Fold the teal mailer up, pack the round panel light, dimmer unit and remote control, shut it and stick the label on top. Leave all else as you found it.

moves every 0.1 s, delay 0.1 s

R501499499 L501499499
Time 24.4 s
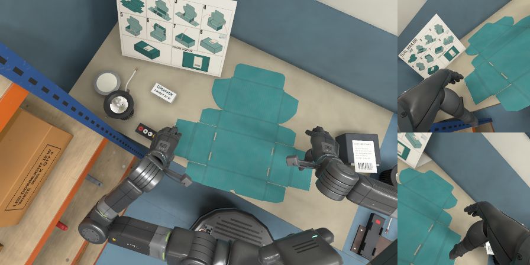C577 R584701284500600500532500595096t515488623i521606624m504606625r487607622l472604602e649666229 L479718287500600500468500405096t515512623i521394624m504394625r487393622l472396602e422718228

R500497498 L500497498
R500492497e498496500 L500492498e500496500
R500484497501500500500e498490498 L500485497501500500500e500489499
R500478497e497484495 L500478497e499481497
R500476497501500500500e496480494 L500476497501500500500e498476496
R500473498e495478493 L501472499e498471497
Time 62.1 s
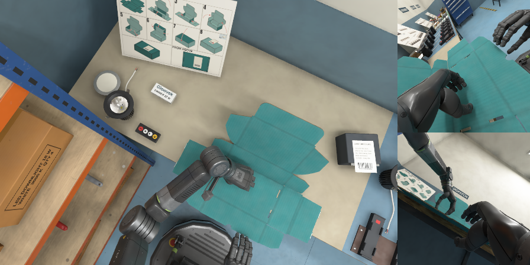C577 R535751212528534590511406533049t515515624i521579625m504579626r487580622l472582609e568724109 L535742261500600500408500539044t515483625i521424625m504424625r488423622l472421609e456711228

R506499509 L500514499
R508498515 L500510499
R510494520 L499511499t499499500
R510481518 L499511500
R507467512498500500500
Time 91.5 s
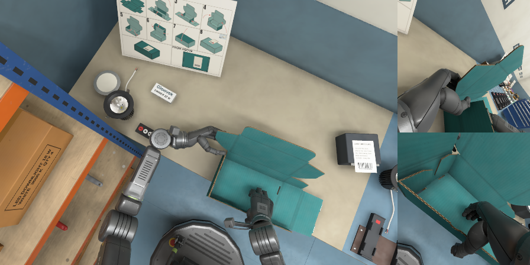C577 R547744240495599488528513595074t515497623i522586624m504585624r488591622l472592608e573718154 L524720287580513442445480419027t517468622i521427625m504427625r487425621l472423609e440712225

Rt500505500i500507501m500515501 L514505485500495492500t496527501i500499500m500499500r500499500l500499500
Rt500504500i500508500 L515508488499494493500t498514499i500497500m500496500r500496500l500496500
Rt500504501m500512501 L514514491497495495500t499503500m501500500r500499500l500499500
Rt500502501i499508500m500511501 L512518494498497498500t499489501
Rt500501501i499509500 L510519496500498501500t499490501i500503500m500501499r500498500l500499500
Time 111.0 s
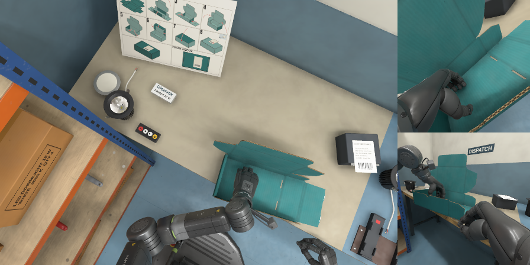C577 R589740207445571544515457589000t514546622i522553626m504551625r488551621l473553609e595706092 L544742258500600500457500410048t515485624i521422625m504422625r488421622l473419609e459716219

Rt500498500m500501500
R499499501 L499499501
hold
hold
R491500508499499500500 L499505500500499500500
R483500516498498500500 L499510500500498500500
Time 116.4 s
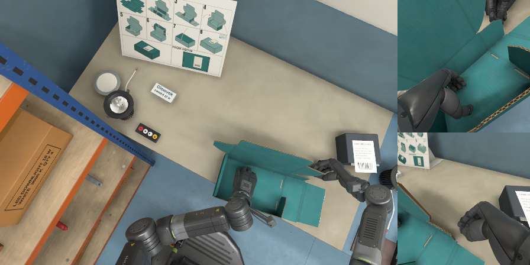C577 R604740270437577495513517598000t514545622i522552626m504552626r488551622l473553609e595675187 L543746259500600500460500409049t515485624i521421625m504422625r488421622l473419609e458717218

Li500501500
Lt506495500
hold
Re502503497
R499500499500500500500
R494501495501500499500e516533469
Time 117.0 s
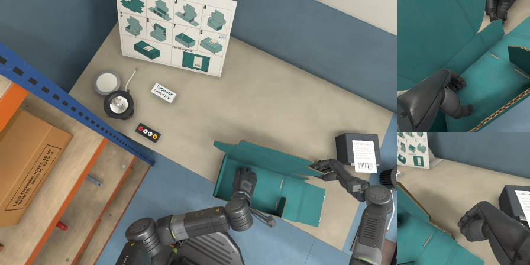C577 R604740270437577495513517598000t514545622i522552626m504552626r488551622l473553609e595675187 L543746259500600500460500409049t515485624i521421625m504422625r488421622l473419609e458717218

R490500491502500500500 Li499502501
R489499490502500500500 Lt505494501
R490499490502500500500
R486499488503500500500
R481500482503500500500 Li500502499
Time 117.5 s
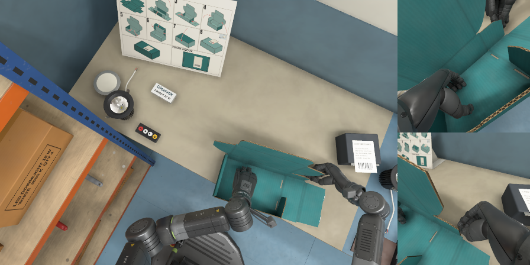C577 R601740267437578496513515598000t514545622i522552626m504552626r488551622l473553609e601688173 L543746259501600501460501409048t516485625i521421626m504421626r488421622l473419609e458717218

R475500478506499499500
R472499476510499499500 Lt504495499
R469498478514499499500 Li500499500
R466498484517500499500t501502499i499497499m500498499r500496500l500497500 L498511499
R465499492519500498500t501503499i499495499r499500500l499500500
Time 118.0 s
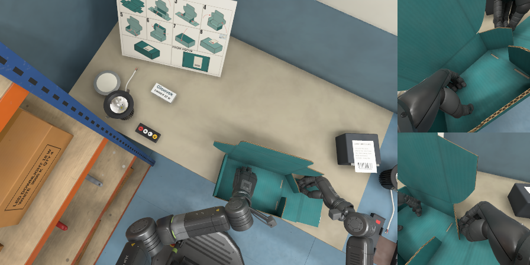C577 R589740256439579507513501599000t514545622i522553626m504552626r488551622l473553609e604701152 L543746259500600500460500408047t516484625i521423625m504421625r488421622l473419609e458717218

R470500500520500498500t501504499i499495498r500501500 Li501498500m500500501
R476500506520499498500t502506499i499494498m501498499r500502500l500501500 Lt504496500
R481501509520499498500t502507498i499494497m501497498 Li501498500m500501500
R483502512520500498500t502508497 Lt503496500i500499500
R486503513521500498500t502505498i499495498m500498499 Lm500501500
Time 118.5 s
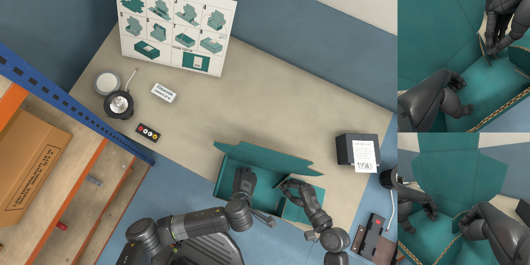C577 R575739257442575533512467594000t514546622i522552626m504551625r487551622l472553609e597711141 L543746259500600501460501408048t516484624i521422625m504420625r488421622l473419609e458717218

R489502514519500498500t502506498m500497499 Lm500502500
R491502513518500498500t502510496i498491497m500496498
R494502511513501498500t503512496i498490496 Li499500500
R496502506t503513495
R501500501499500500500t504514494i499489495m501495497 Lt502497500
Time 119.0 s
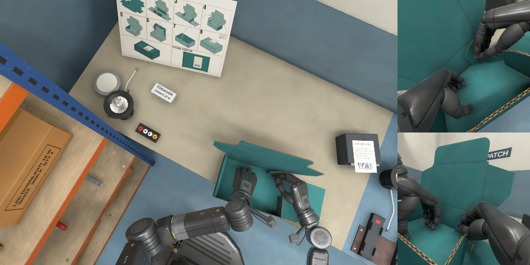C577 R570740263445563555511440579000t513548622i521552626m503551625r488549621l473553609e582719143 L543746259500600500460500408048t516484624i521421625m504420625r488421622l473419609e458717218

R504499495493499501500t504514494i499488495 Lm500503500
R508499490487499501500t504515493m501494497
R510499485483499502500t504516493i498488495
R512498483481499502500t504517492i497487494 Lm500503501
R515498483480500502500m501493496e535479494
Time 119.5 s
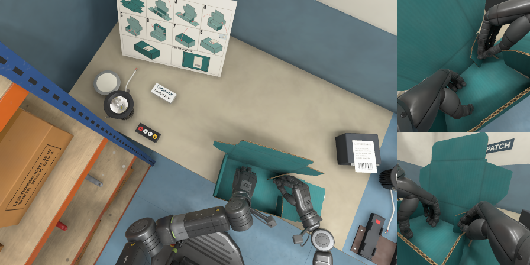C577 R572740259444569546511451587000t514549622i523552626m504551625r487551622l473553609e590715140 L543746259500600500460500408048t516484624i521422625m504421625r488421622l473419609e458717218

R522498485481501502500t504518491i497486494e531479497 Lt501497501i500500501
R531499488483501502500t505519490i498485493
R533498491487501500500t505516492i499486494m501493496r500501500l500501500 Li501500500
R530497495490502496500t504505498i500493497m500498498r500503500l500503500 Lt501497500
R524497498492502493500t503492502i502500499m500503499r500506500l500506500
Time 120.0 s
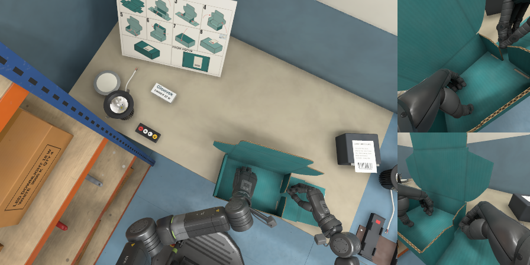C577 R584739251442578525513479597000t512550622i519554626m504552626r487551622l473553609e604706139 L544745259500600501460501408048t516485625i521422626m504422626r488421622l473419609e458717218

R518496502494503492500t502485503i500508500m500507500r500508500l500507500
R515496503496503491500t502487503i500504500m500504500r500505500l500505500 Lm500502500
R513496503496503491500t502486502i500507500m500507500r500507500l500507500
R514496502496503491500t500495500i500502500m500503500r500503500l500504500
R514495503496503491500t500493500i500506500m500506500r500506500l500506500
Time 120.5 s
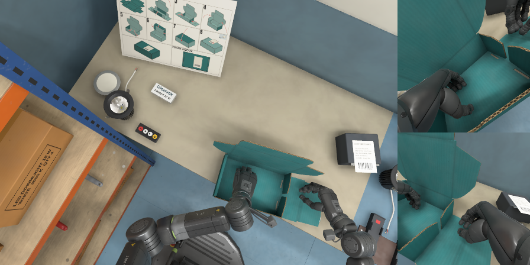C577 R594738250454587519516487598008t515536625i521559626m504558625r487559622l473561609e609700140 L544746259500600500460501408048t515485625i521422625m504422626r488421622l473419609e459717218

R513496502496503491500t500497500i500503500m500503500r500502500l500502500
R513495503496504491500t500494500i500506500m500506500r500506500l500506500 Lt501497500m500501500
R513496503496504491500t500497500i500503500m500503500r500503500l500503500
R513496503496503491500t500494500i500506500m500506500r500506500l500506500 Lt500497499
R512497503496503491500t500496500i500503500m500503500r500503500l500503500 Lm500501500
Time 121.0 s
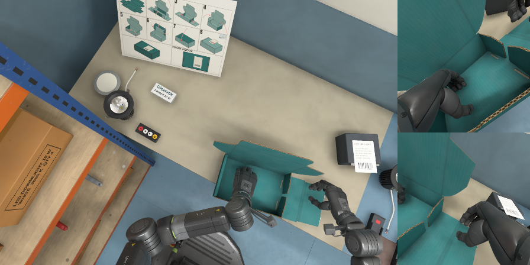C577 R602736251469594515520491598023t515528624i521566626m504566625r487566622l473568609e612697142 L544746259500600500460500408048t515485625i521421625m504422625r488421622l473419609e459717218

R512497503497503491500t500494500i500506500m500506500r500506500l500506500 Li499500500
R509497503498502493500r500504500 Lm500501500
R505498502i500503500
R501499501499500499500
Lt501497501i500501500
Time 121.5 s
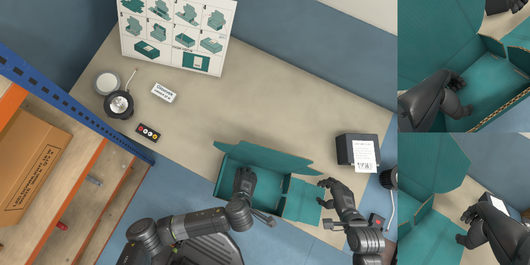C577 R608735252481597512523492597035t515522624i521572626m504572625r487573622l473575609e613695145 L544746259501600501460501408048t515485624i521421625m503422625r488421622l473419609e458717218

hold
Lm501501500
hold
R499500501
hold
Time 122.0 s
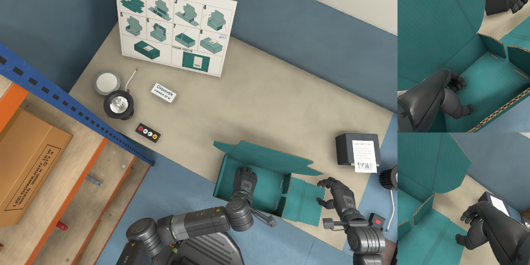C577 R608735252482598511523493597036t515522624i521572626m504573625r487573622l473575609e613695145 L544746259500600500460500408048t515484624i521421625m504423625r488421622l473419609e459717218

hold
R497506510494502495500t500497500i500502500m500502500r500502500l500502500 L497502499m500499501
R494512518488504490500 L497494499
R492518522486505488500t500496500i500504500m500504500r500504500l500504500 L498488500i500502500
R494520517488505488500 L499484501t500502500
R496520506493503492500 L499488499m500500499
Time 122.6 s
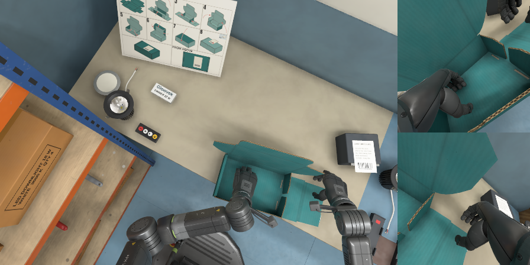C577 R607739257492600500526503596041t515519624i521574626m504575625r487575622l473577609e609694155 L543744259499600500460500408045t516482625i521422625m504422626r488421622l473419609e459717218

R496516496 Li500499500
R496511487
R495504484500500500500
R494502478
R492502475i500498500
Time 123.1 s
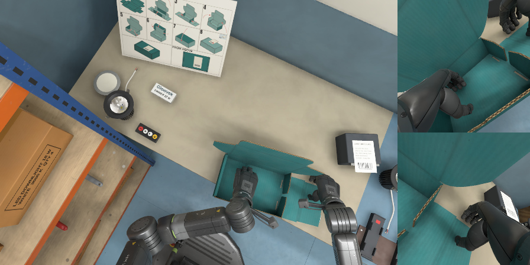C577 R605746255498600494529506595045t514518624i521578626m504577625r487577622l473579609e606696157 L543741258500600500460500408047t515484625i521422625m504422625r488421622l473419609e459716219

R492502473i500497500e509502477
R491502473
R492502473i500496499
R492500475
R495489484i500496499
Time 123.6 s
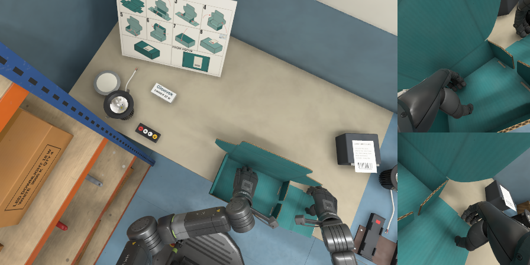C577 R601746243499600494530506595045t514517624i521577625m504577625r487577622l473579609e610698146 L543741258500600500460500408047t515484625i521421625m504422625r488421622l473419609e459716219

R498477492501499501500t501499500
R499472487508495501500i500501500
R498477473515492501500i500503501m500501500r500501500l500501500
R497485461521489502500t500499500
R497490458523488502500t500498500i500503500m500502500r500502500l500502500
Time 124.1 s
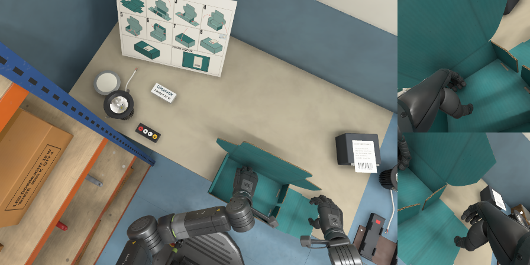C577 R600736234498600507523493597046t515516624i521577625m504577625r487577622l473580609e615696134 L543741259500600500460500408047t515484625i521421625m504422625r488421622l473419609e459716219

R497494457524488502500
R497495459524488502500i500502500r500502500
R496496462522489503500
R496496468519490502500
R497498480512494501500
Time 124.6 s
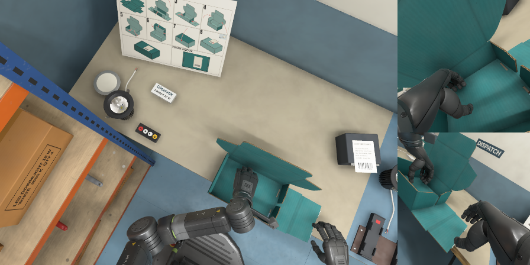C577 R599734217491591541506459591050t515515624i521579625m504579625r487580622l473581609e617686100 L543741258500600500460500408047t515484625i521421625m504422625r488421622l473419609e459716219

hold
hold
hold
hold
R490503492506500499500t500499500l499501500
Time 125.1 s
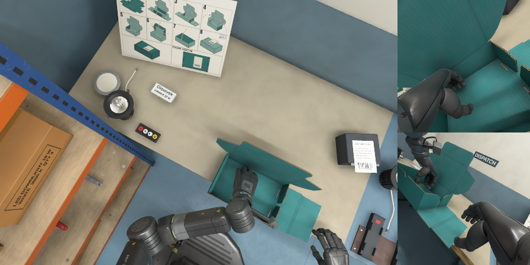C577 R598733212488586550502450586050t515515624i521580625m504579625r487580622l473581609e616683093 L543741258500600500460500408047t515484625i521421625m504422625r488421622l473419609e459716219

R480507483512502498500m500501500
R473512475517503498500
R473513473519505497500t500499500i500501500r500501500l500501500
R474517474519505496500 L498500500500501500500
R476522478519504496500t500499500m500501500e430530480 L498503500500502500500
